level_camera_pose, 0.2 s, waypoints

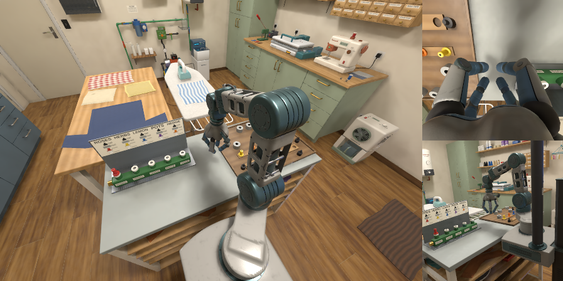R 23 576 516, -1 100 0, -93 -1 36, 30, tips 0 -25 157, 24 0 158, 0 25 157, -24 0 158. Base. Head -23 46. Camera 703, 0 72 70, 100 0 0
R506644379499600500407499536030t500500500i500500500m500500500r500500500 B500500500 E500500

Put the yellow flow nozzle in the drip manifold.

R519647383500600500407500536030
